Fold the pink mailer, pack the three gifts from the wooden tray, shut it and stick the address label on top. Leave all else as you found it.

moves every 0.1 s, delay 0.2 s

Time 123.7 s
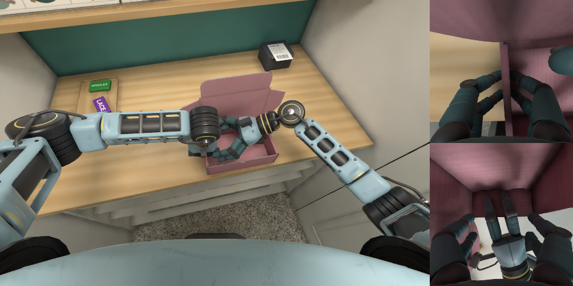C560 R502622324412547491510500401086t518449631i519551631m481552631r481448631e594600266 L488637325489596524599508512006t519519631i519497630m481500628r481523630e420576297 E500560

B512518471
B505507487
hold
hold
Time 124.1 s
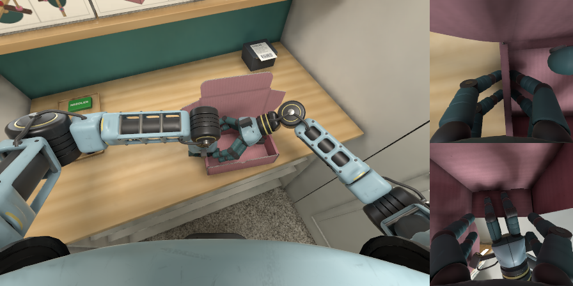C560 R502622323412547491510499401086t518449631i519551631m481552631r481448631e594600265 L488637324489596524599508512005t519518631i519497629m481500628r481523630e420576296 E500560

hold
hold
hold
hold
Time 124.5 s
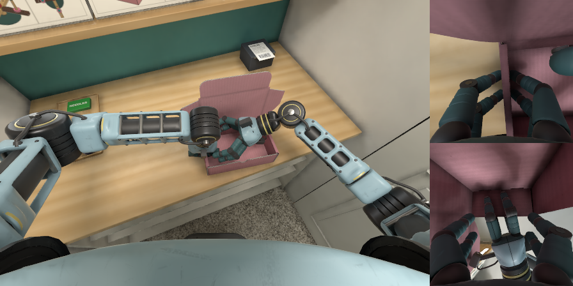C560 R501622324412547491510500401086t518449631i519551631m481552631r481448631e593600266 L488637325489596524599508512005t519519631i519497629m481500628r481523630e419576297 E500560

R500499499
hold
Lt500497499i500504498m500502499r500498499
Lt500498500i500503499m500501500r500499500
Lt500498499i500504498m500502499
Lt500497499i500505498m500503498r500497499
R501500499500501500500 L500500500500502500500t500496499i500506497m500504498r500495499
R503500499 L501500500500504500500t500497499i500504498m500502499r500497499
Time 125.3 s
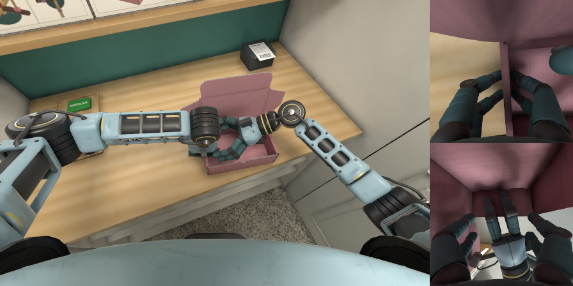C560 R502622324412547491510500401086t518449631i519551631m481552631r481448631e593600265 L488637325489596524599508512006t519519631i519497629m481500628r481523630e419576296 E500560

R505500499500502500500 L501499501500507500500m500501500r500499500
R505500499500502500500 L502500502500509500500
R505500499500502500500 L502500502500509500500i500506498m500502499r500497500
R505500499500502500500 L502500501500507500500i500507497m500503498r500495499
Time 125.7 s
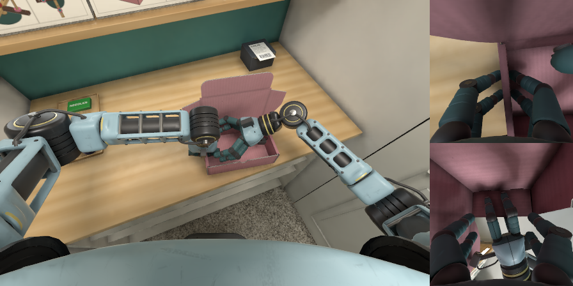C560 R503622324412547492508500400086t518449631i519551631m481552631r481448631e594599264 L488637325491596525600508505006t519518630i519496630m481500628r481524630e419575297 E500560

Lm500504498r500494499
L500500500500502500500i500508496m500503498
hold
hold
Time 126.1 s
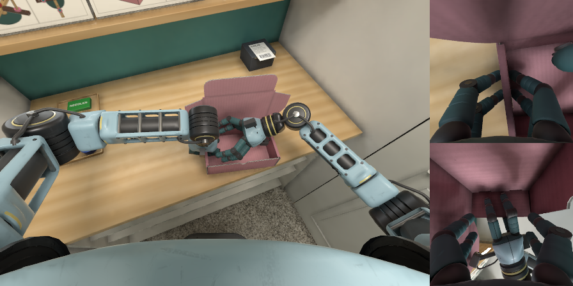C560 R504622324412547494506499400086t518449631i519551631m481552631r481448631e595599263 L489637326492596525600508499006t519518630i519496630m481501627r481524630e419575297 E500560

hold
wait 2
L499500497i501507497
L498500497
L498500497
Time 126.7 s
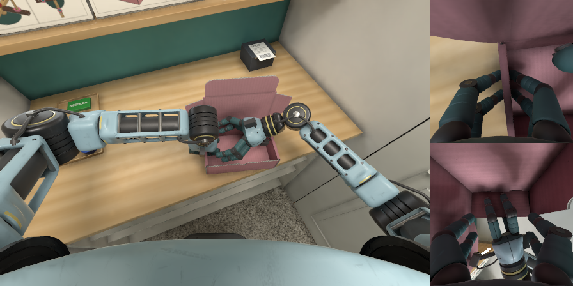C560 R504622324412547494507499400086t518449631i519551631m481552631r481448631e595599263 L489637326492596525600508499006t519518630i519496629m481501627r481524630e419575297 E500560

hold
hold
R499500499
R494502499501499500500
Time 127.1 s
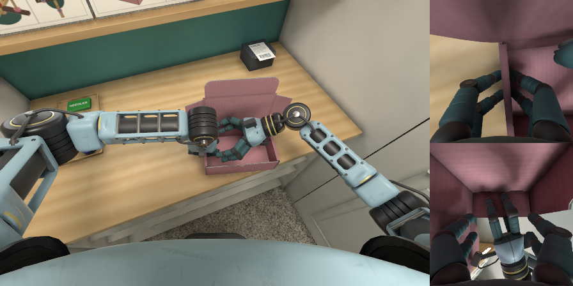C560 R504622324412547494507499400086t518449631i519551631m481552631r481448631e595599263 L488637325492596525600508498006t519519630i519497629m481501627r481523630e418575297 E500560

R488505498
R482508497500498500500
R481510497
R483511497
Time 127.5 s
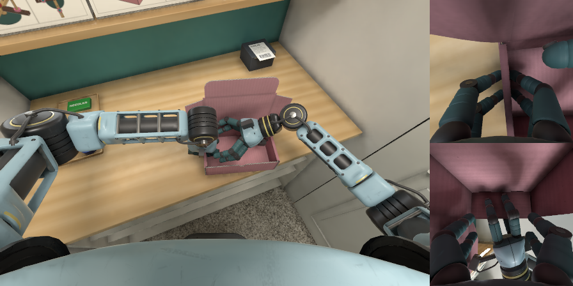C560 R501624323412547493508500400086t518449631i519551631m481552631r481448631e593600264 L488637325492596525600508498006t519519630i519497629m481501627r481523630e418575297 E500560

R487512497
R492511498
R497511499
R499511499
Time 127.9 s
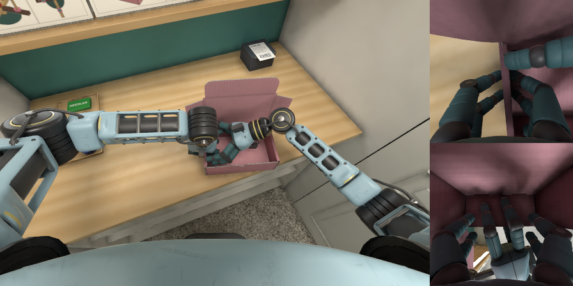C560 R496628323412547492509500400086t518449631i519551631m481552631r481448631e590602265 L488637325492596525600508498006t519519630i519497629m481501627r481523630e418575297 E500560

R500511499
R500513498
R500514499500500498500r500501500
hold
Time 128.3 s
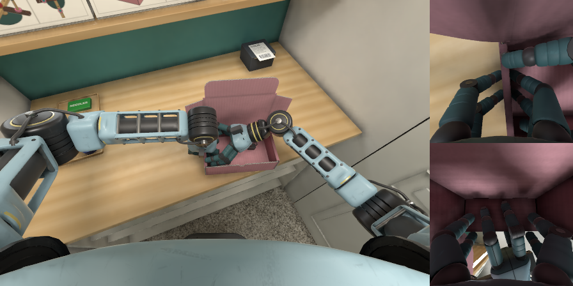C560 R496630324411545492509500400086t518449631i519551631m481551631r481448631e589603266 L488637326492596526600508499006t519519631i519497629m481501627r481524631e418575297 E500560

Rm500500501r500501500
R500513499 L500499500
hold
hold
Lt500498499i500503498m500501499r500497499
